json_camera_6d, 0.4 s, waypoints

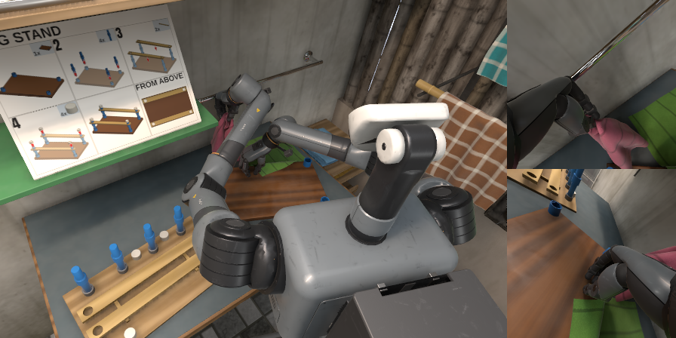R -5 11 1247, -6 69 72, -98 9 -17, 10, tips 17 34 124, 25 61 125, 6 60 125, -14 60 121. L -88 -192 1191, -11 64 76, 53 68 -50, 0, tips 9 -33 122, 23 -39 121, 6 -48 125, -13 -48 121. Base. Camera 1730, 7 -70 -71
{"right": {"position": [-0.005, 0.011, 1.247], "rotation": [0.187, 0.719, -0.669, -0.981, 0.094, -0.172], "gripper": 0.010, "thumb": [0.017, 0.034, 0.124], "index": [0.025, 0.061, 0.125], "middle": [0.006, 0.060, 0.125], "ring": [-0.014, 0.060, 0.121]}, "left": {"position": [-0.088, -0.192, 1.191], "rotation": [0.840, -0.346, 0.418, 0.531, 0.684, -0.500], "gripper": 0.000, "thumb": [0.009, -0.033, 0.122], "index": [0.023, -0.039, 0.121], "middle": [0.006, -0.048, 0.125], "ring": [-0.013, -0.048, 0.121]}, "base": [0.000, 0.000, 0.000]}

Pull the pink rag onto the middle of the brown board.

{"right": {"position": [-0.004, 0.014, 1.248], "rotation": [0.187, 0.713, -0.676, -0.980, 0.093, -0.173], "gripper": 0.011, "thumb": [0.024, 0.034, 0.124], "index": [0.025, 0.063, 0.126], "middle": [0.006, 0.060, 0.125], "ring": [-0.014, 0.060, 0.121]}, "left": {"position": [-0.089, -0.192, 1.195], "rotation": [0.840, -0.346, 0.419, 0.531, 0.682, -0.503], "gripper": 0.000, "thumb": [0.020, -0.060, 0.112], "index": [0.022, -0.031, 0.116], "middle": [0.006, -0.038, 0.120], "ring": [-0.013, -0.048, 0.121]}, "base": [0.000, 0.000, 0.000]}
